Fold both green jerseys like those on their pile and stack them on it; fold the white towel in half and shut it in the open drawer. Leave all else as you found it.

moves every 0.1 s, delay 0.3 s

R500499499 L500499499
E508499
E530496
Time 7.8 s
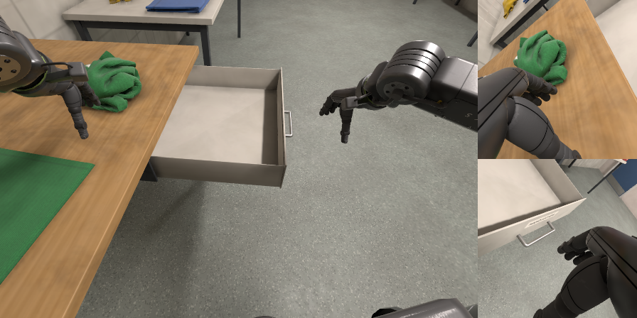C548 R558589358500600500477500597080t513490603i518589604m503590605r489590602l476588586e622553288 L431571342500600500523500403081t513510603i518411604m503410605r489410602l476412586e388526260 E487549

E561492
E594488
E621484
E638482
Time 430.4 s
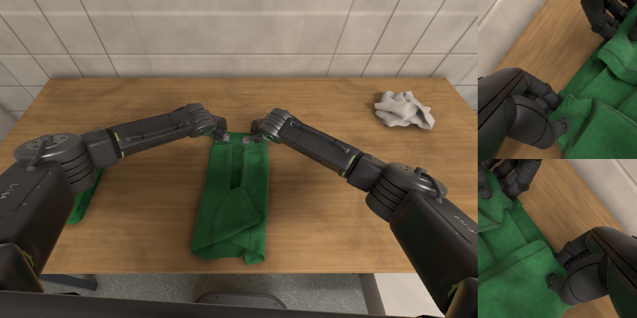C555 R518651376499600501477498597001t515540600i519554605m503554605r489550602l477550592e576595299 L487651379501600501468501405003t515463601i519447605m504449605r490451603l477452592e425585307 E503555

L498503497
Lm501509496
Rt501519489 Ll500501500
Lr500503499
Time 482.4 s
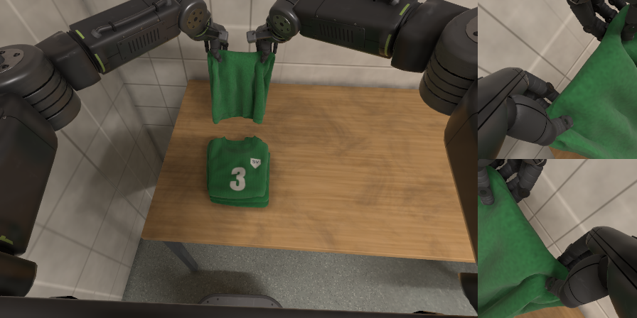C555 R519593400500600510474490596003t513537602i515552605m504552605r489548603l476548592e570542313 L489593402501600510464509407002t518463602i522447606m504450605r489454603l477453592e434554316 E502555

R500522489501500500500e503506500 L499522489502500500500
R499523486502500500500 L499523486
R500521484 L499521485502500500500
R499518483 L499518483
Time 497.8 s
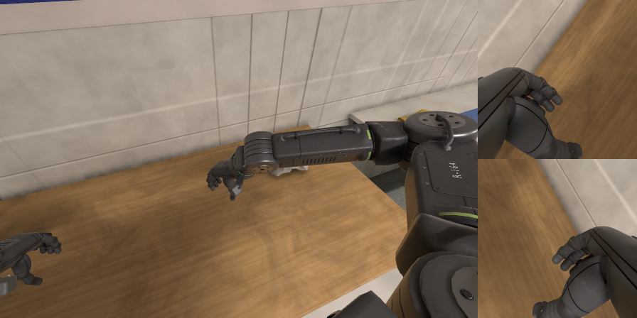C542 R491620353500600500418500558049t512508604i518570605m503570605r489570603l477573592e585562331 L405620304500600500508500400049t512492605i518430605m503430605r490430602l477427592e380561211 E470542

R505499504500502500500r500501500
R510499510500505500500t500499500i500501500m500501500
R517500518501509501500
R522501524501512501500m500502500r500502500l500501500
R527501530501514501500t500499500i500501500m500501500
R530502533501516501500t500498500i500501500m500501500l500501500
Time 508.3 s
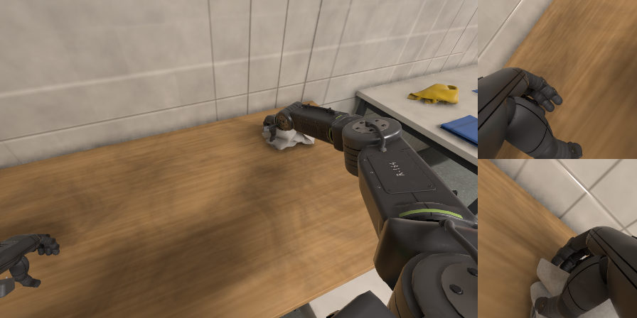C542 R531632434495598517473482595040t513514605i518566605m503567605r489569603l477570592e565569338 L405620303500600500508500400049t512492605i518430605m503430605r490430602l477427592e380561210 E470542

Rt500495501i500501501m500498501
Rt500498500i500498500m500497500r500497500l500497500
Rt500499500m500500501
Rt500509498i500495499m500499499r500495500l500495500
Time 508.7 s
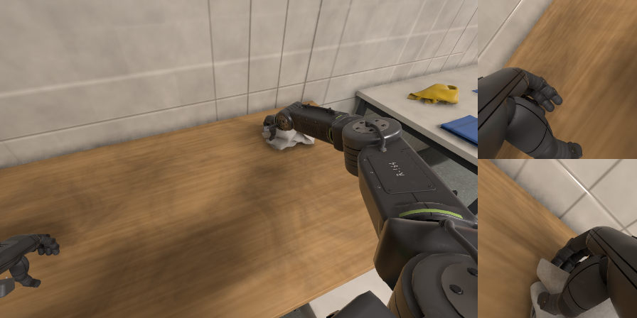C542 R531632434495598517473482595029t513521604i518562605m503564605r489565603l477566592e565569338 L405620303500600500508500400049t512492605i518430605m503430605r490430602l477427592e380561210 E470542

Rt500502500i500496500m500495500l500497500
Rt501508498i500495499m500496499
Rt500497501i500499500m500499500
Rt500500501i500498500m500496500r500497500l500497500
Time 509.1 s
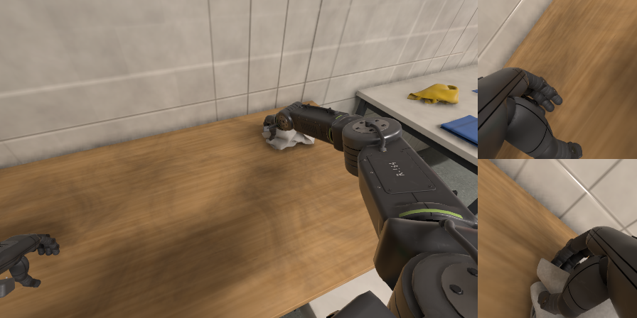C542 R531632434495598517473482595025t513523603i518559605m503562605r489560603l477561592e565569338 L405620303500600500508500400049t512492605i518430605m503430605r490430602l477427592e380561210 E470542

Rt500503500i500498500m500499500r500495500l500495500
Rt500499501i500499501m500499501r500498500l500498500
Rt500503500i500499500m500499500
Rt501512496i500494498m500496499l500501500
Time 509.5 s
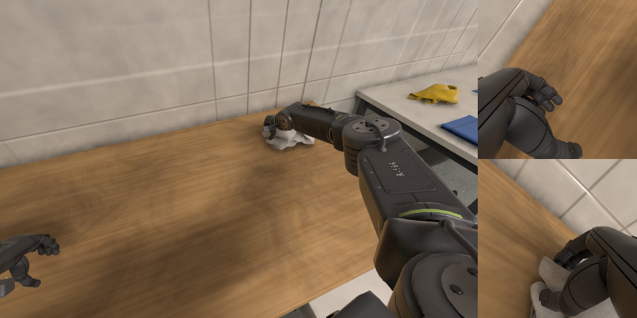C542 R531632434495598517473482595023t513522604i518557605m503559605r489558603l477560592e565569338 L405620303500600500508500400049t512492605i518430605m503430605r490430602l477427592e380561210 E470542

Rt500499500i500499500m500498500
Rt500503499i500497500m500499500r500495500l500495500
Rt501509497i500494499m500497499
Rt503524490i499486495m500493497r500495499l500495500
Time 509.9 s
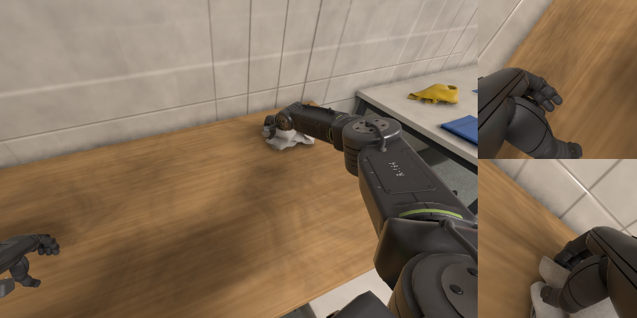C542 R531632434495598517473482595011t514531602i518553604m503556604r489557603l477558592e565569338 L405620303500600500508500400049t512492605i518430605m503430605r490430602l477427592e380561210 E470542

Rt503524489i499487495m500493497r500497499l500497500
Ri499489496m500494499r500497500l500497500
Rt502517491i500488495
Rt503518491i500486495m500495499r500497500l500498500
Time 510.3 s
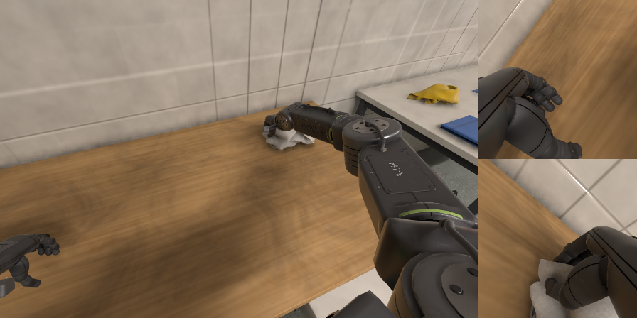C542 R531632434495598517473482595000t514537600i517549604m503551603r489551602l477553592e565569338 L405620303500600500508500400049t512492605i518430605m503430605r490430602l477427592e380561210 E470542

Rt503519490l500498500
Ri499485494m501494498r500497500l500498500
Rt502519489i499484494l500497500
hold
Rt503520489
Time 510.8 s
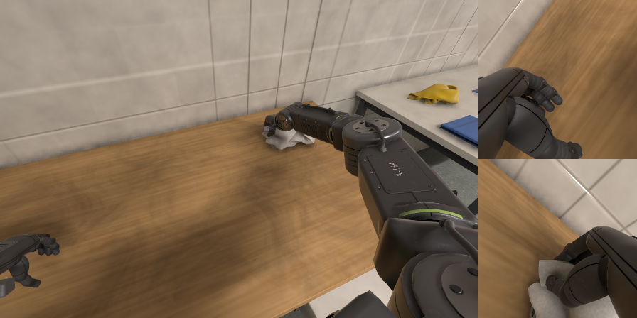C542 R531632434495598517473482595000t514538601i517550604m503549603r489548602l476549592e565569338 L405620303500600500508500400049t512492605i518430605m503430605r490430602l477427592e380561210 E470542

Ri501483494m500494498r500499500
hold
Rt503521489r500499500l500499500
Rt504522488i502482493m500494497r500498500
Rm501493497l501498500
hold
Rt504523487m501493497
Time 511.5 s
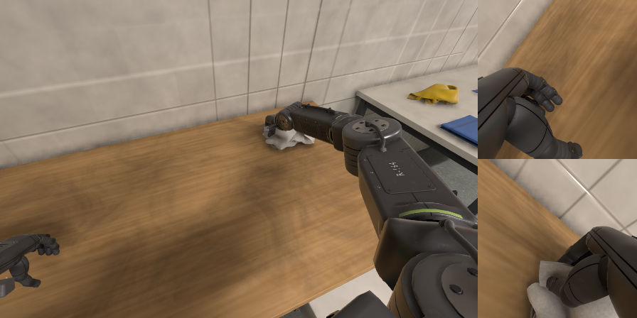C542 R531632434495598517473482595000t512538602i514549605m503548604r489544602l477546592e565569338 L405620303500600500508500400049t512492605i518430605m503430605r490430602l477427592e380561210 E470542

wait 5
R500499497
hold
hold
hold
R501498498 L500499499
R501494498e498496501 L500495499e500497502
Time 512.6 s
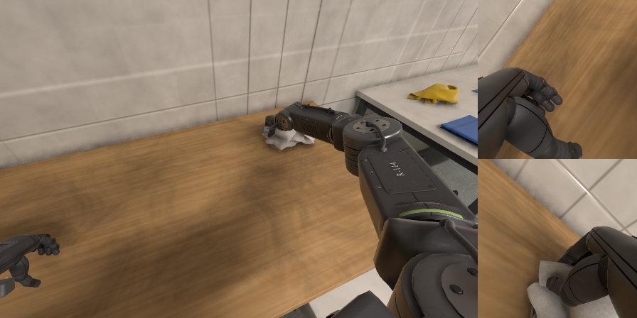C542 R530632433495598517473482595000t512538602i514549605m503548604r489544602l477545592e565569338 L405620303500600500508500400049t512492605i518430605m503430605r490430602l477427592e380561210 E470542

R501487498e498490501 L500488499e500489502
R500479498r500499500e497482500 L500480499e500481502
R500472498i503481492e498476500 L500472499e500474502
R500466498e499471501 L501466499e500471501
R500466498e499470501 L501466499e500470501
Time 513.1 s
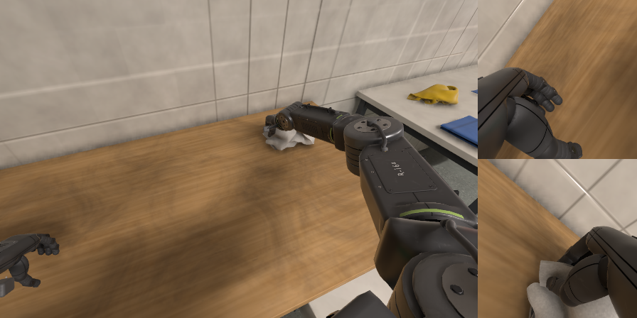C542 R531632433495598517473482595000t512538602i514549605m503548604r489544602l477545592e565568337 L405620303500600500508500400049t512492605i518430605m503430605r490430602l477427592e380560210 E470542

R500468498e498471501 L500469499e500471501
R500470498e498472501 L500471499e500472502
R500471498e498474501 L500472499e500473502
R500471498e498474501 L500472499e500473502
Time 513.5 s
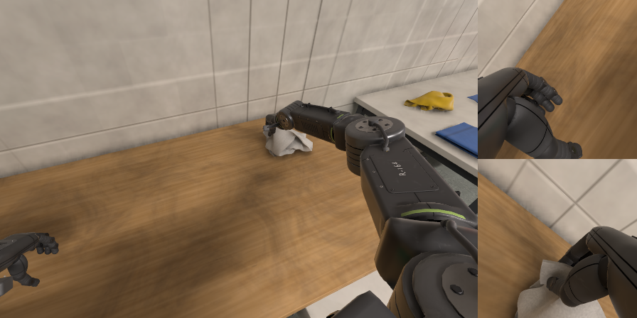C542 R531631433495598517473482595000t512538602i513549605m503548604r489543602l477545592e566567338 L405618303500600500508500400049t512492605i518430605m503430605r490430602l477427592e380560210 E470542

R500472498e497475501 L500473499e500473502
R500474498e496475501 L500475499e500474502
R500478498e494477501 L501479499e500475502
R500485498e494485502 L501486499e499483503
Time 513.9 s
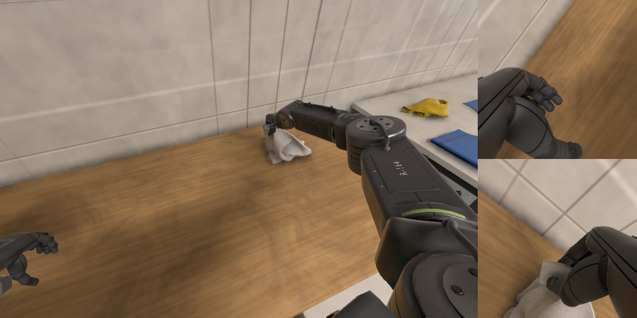C542 R531630433495598517473482595000t512538602i513549605m503548604r489543602l477545592e566568337 L405618303500600500508500400049t512492605i518430605m503430605r490430602l477427592e380561210 E470542

hold
hold
hold
hold
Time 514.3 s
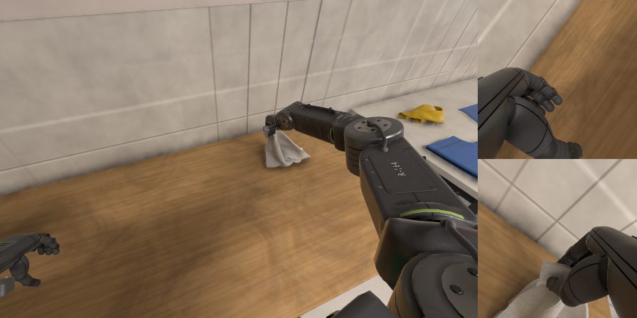C542 R531632433495598517473482595000t512538602i514549605m503548604r489543602l477545592e565569338 L405620303500600500508500400049t512492605i518430605m503430605r490430602l477427592e380561211 E470542

L500499498
hold
R500493495501499500500
R499488491
R498479486503498501500
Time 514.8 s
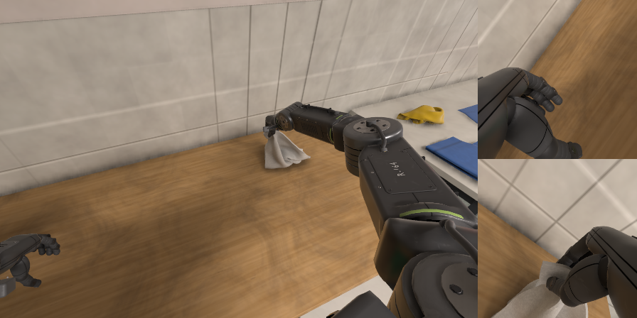C542 R531632433495598517473482595000t512538602i514549605m503548604r489543602l477545592e565569337 L405620303500600500508500400049t512492605i518430605m503430605r490430602l477427592e380561210 E470542

R496472481504498501500
R494466477505497502500
R493463474506497502500
R492460473506496502500
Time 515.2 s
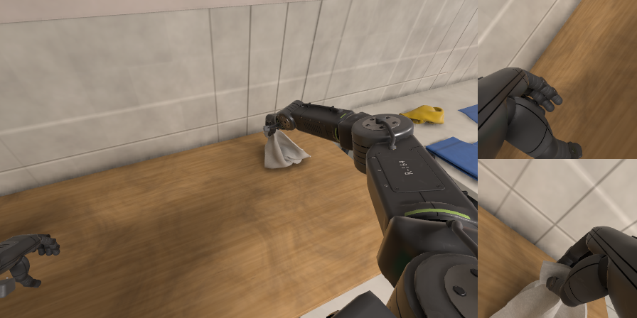C542 R530628431494598519472480594000t512538602i514549605m503548604r489543602l477545592e573564336 L405620303500600500508500400049t512492605i518430605m503430605r490430602l477427592e380561210 E470542

R491460473506496502500
R491460473506496502500
R490460473506496503500
R490460473506496503500
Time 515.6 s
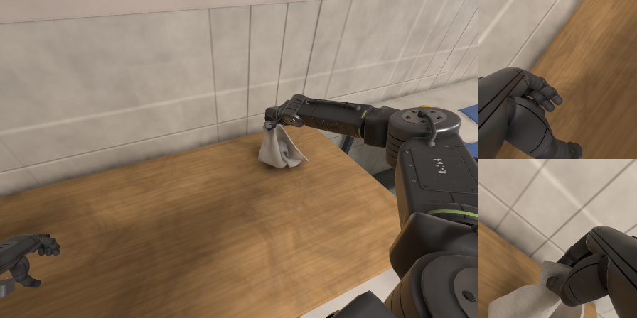C542 R528615423492596526469473591000t512538602i514549605m503548604r489543602l477545592e584560331 L405620303500600500508500400049t512492605i518430605m503430605r490430602l477427592e380561210 E470542

R489460473507496503500
R489460473507496503500
R488461473507496504500
R488461473507495504500
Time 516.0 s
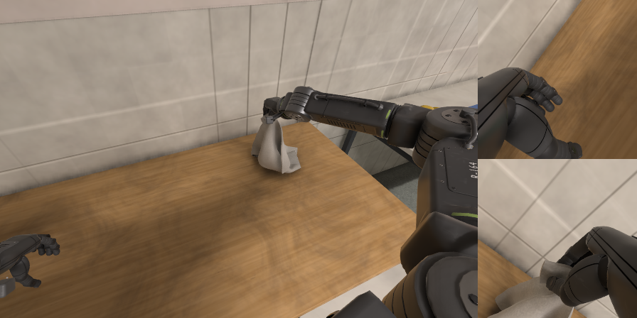C542 R524601414487594533466465587000t513538602i514549605m503548605r489543602l477545592e592557326 L405620303500600500508500400049t512492605i518430605m503430605r490430602l477427592e380561210 E470542

R487461474507495504500
R487461473507495503500
R486461473507496504500
R485461473507496504500
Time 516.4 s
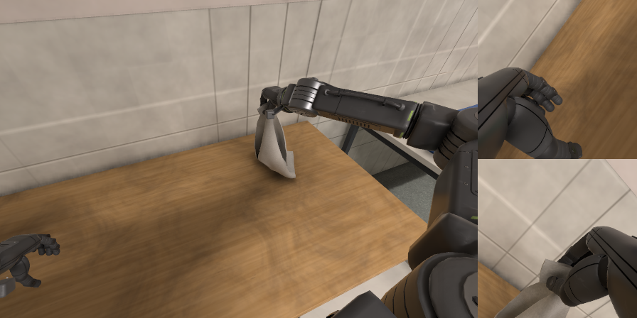C542 R521589407482590540464457583000t513538602i514550605m503548605r489543602l477545592e596556323 L404620303500600500508500400049t512492605i518430605m503430605r490430602l477427592e380561210 E470542

R484462473508496504500e504493495
R484463473508495504500
R484464473508495504500
R484465473507496504500
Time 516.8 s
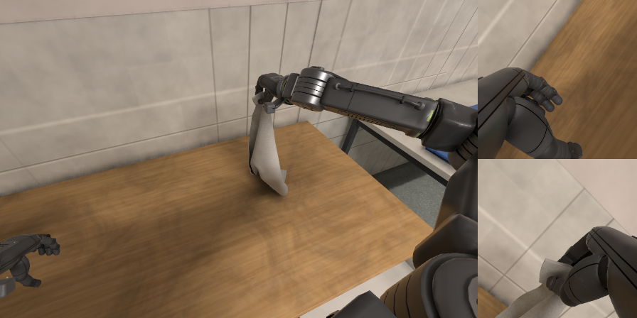C542 R515574397475585547462447576000t513538601i514550605m503548605r489543602l477545592e600554320 L404620303500600500508500400049t512492605i518430605m503430605r490430602l477427592e380561211 E470542

R483465474507496503500
R481465474507496503500
R480466473507496504500
R480468473507496504500
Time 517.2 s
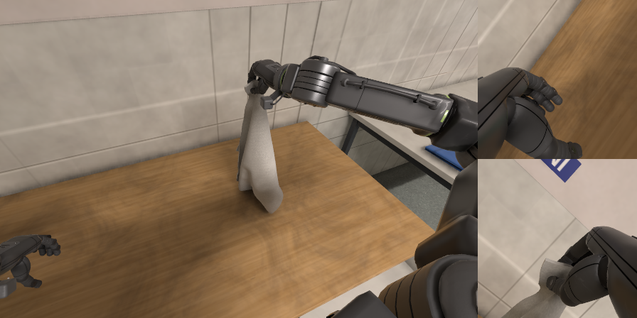C542 R509562388469579553461438569000t513538601i514550605m503548605r489543602l477545592e601553319 L404620303500600500508500400049t512492605i518430605m503430605r490430602l477427592e380562211 E470542

R480469473507496504500
R478469473506495504500
R477469473506496504500e489488509
R476470473506496504500e486486510
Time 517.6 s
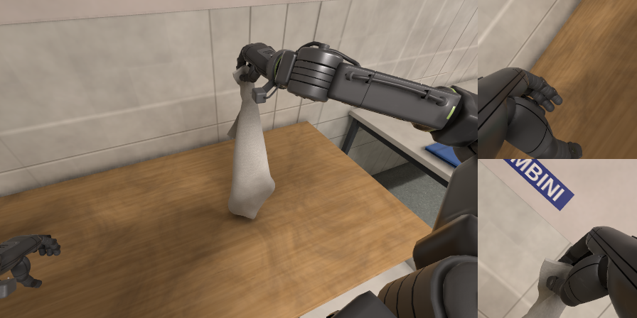C542 R503552380464573558461432562000t513538601i514550605m503548605r489543602l477545592e600551320 L404620303500600500508500400049t512492605i518430605m503430605r490430602l477427592e380562211 E470542

R475470472506496504500e484488512
R474471472506495504500e481489513
R474472472506496504500e478488514
R473473472506496504500e477487514
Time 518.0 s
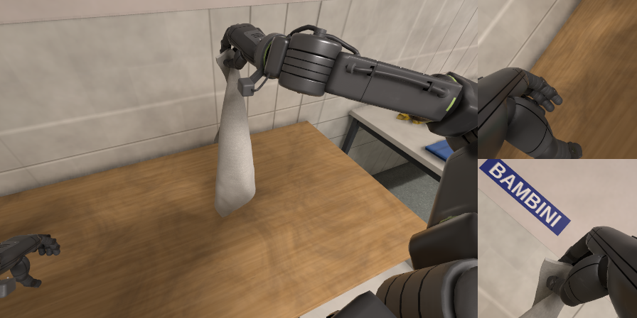C542 R495541371458567561462426555000t513538601i514550605m503548605r489543602l477545592e596547323 L404620303500600500508500400049t512492605i518430605m503430605r490430602l477427592e380561211 E470542

R472473472506496505500e475486514
R473475474505496505500
R475477476505496504500
R479482480504497503500
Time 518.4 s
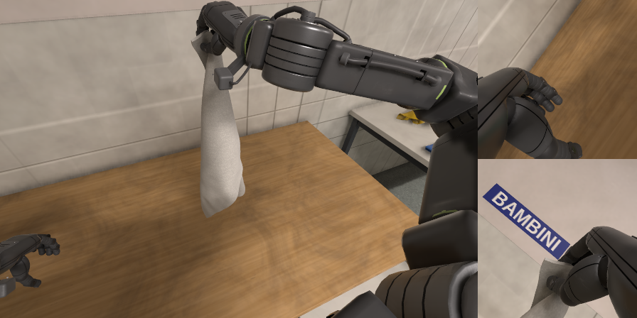C542 R484530361451560563463420547000t513539601i514550605m503548605r489543602l477545592e587542329 L404620303500600500508500400049t512492605i518430605m503430605r490430602l477427592e380561211 E470542

R484486484503497502500
R491491490
R497495495501499501500
hold
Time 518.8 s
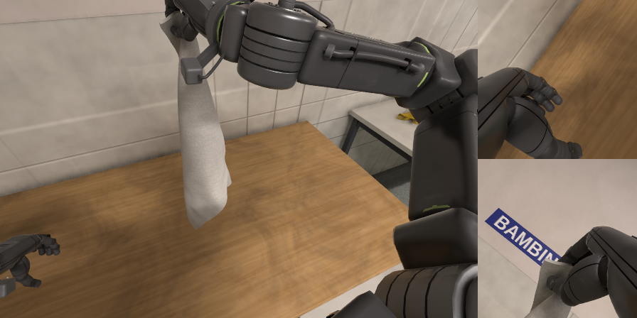C542 R476522353446554564465416541000t513539601i514550605m503548605r489543602l477545592e579538332 L405620303500600500508500400049t512492605i518430605m503430605r490430602l477427592e380562211 E470542

hold
hold
hold
hold
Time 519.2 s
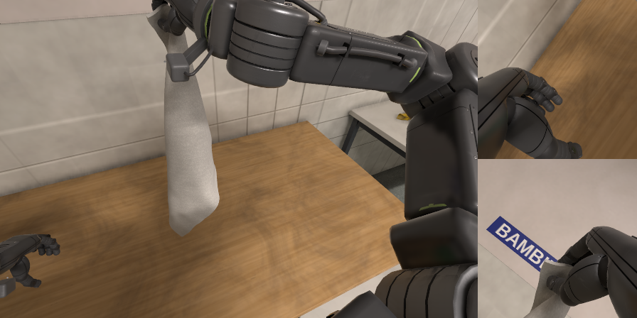C542 R474521352445553564465415540000t513539601i514550605m503548605r489543602l477545592e578538332 L405620303500600500508500400049t512492605i518430605m503430605r490430602l477427592e380562211 E470542

R501500500
hold
hold
hold
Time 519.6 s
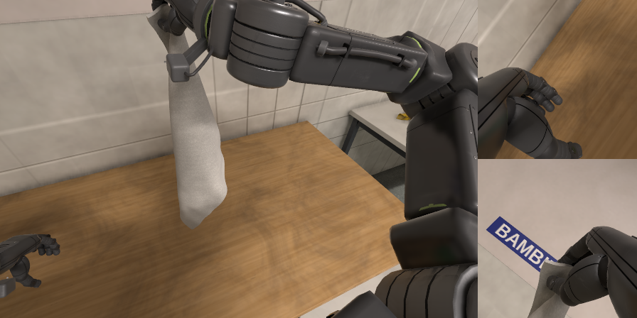C542 R474521352444553564465415540000t513539601i514550605m503548605r489543602l477545592e578538332 L405620303500600500508500400049t512492605i518430605m503430605r490430602l477427592e380562211 E470542

hold
E501499
E515491
E540476
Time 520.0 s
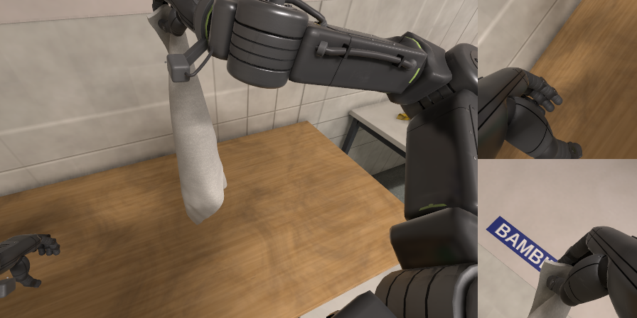C542 R474521352444553564465415540000t513539601i514550605m503548605r489543602l477545592e578538332 L405620303500600500508500400049t512492605i518430605m503430605r490430602l477427592e380562211 E470542

E565461
E575455
R501499498 E561463
hold
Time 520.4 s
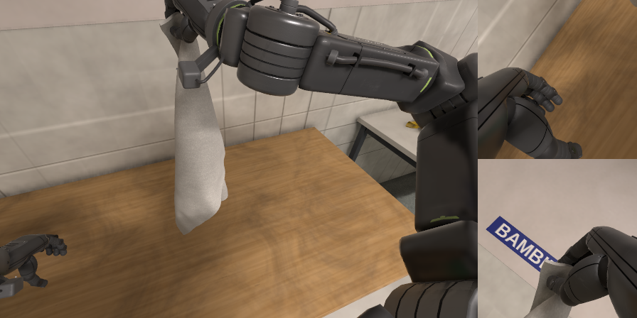C540 R481522353448553567468415542000t513539601i514550605m503548605r489543602l477545592e584538327 L409621309500600500502500400049t512492605i518430605m503430605r490430602l477427592e379562218 E473540

hold
hold
hold
hold
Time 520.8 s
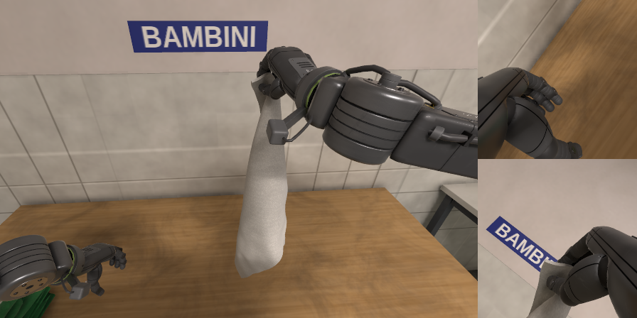C530 R514525354468553578480415549000t513539601i514550605m503548605r489543602l477545592e606541302 L432623330500600500475500403049t512492605i518430605m503430605r490430602l477427592e379565250 E489531

hold
hold
hold
hold
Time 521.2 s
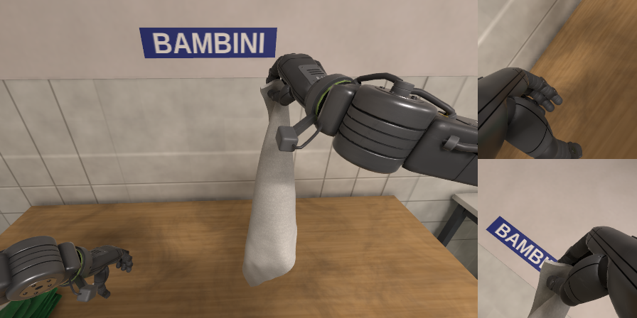C530 R516525353469553579481415550000t513539601i514550605m503548605r489543602l477545592e607541300 L434624331500600500474500404049t512492605i518430605m503430605r490430602l477427592e380565252 E490530

hold
hold
hold
hold
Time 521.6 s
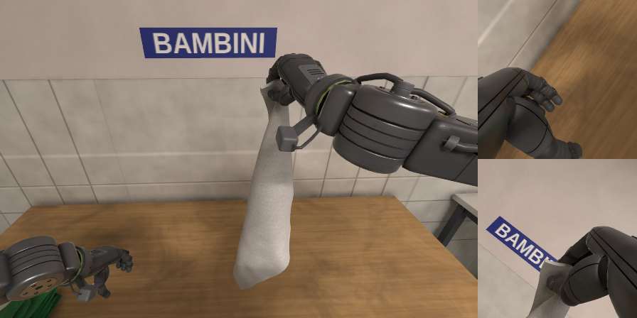C530 R516525353469553579481415550000t513539601i514550605m503548605r489543602l477545592e607541300 L434624331500600500474500404049t512492605i518430605m503430605r490430602l477427592e380565252 E490530

hold
hold
hold
hold
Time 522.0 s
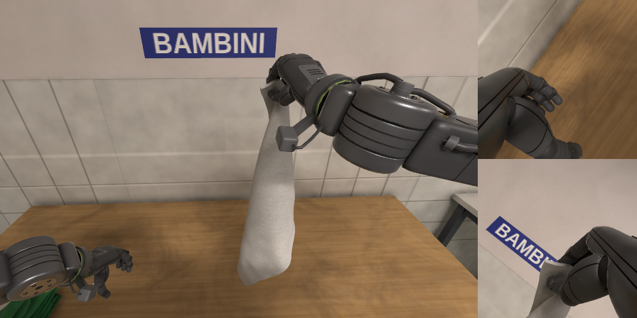C530 R516525353469553579481415550000t513539601i514550605m503548605r489543602l477545592e607541300 L434624331500600500474500404049t512492605i518430605m503430605r490430602l477427592e380565252 E490530

hold
hold
hold
hold
